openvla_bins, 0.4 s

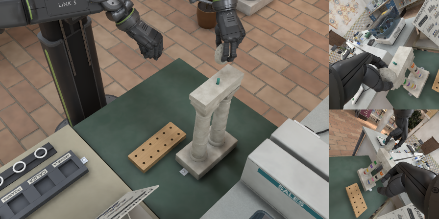R -37 -149 984, 1 64 77, 96 22 -19, 6, tips 13 26 104, 13 53 105, 5 37 62, -8 34 56, -18 33 50. L 158 -153 966, 0 63 78, -32 -74 60, 34, tips 12 -14 104, 20 -60 105, 5 -60 105, -9 -35 47, -18 -35 43. Base. Camera 1067, 0 -63 -77

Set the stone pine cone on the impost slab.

128 129 128 128 128 128 22 128 128 128 128 128 128 128 128 128 128 128 128 128 128 128 120 154 111 128 129 128 60 129 128 129 128 128 128 128 128 128 128 127 127 128 128 128 128 128 128
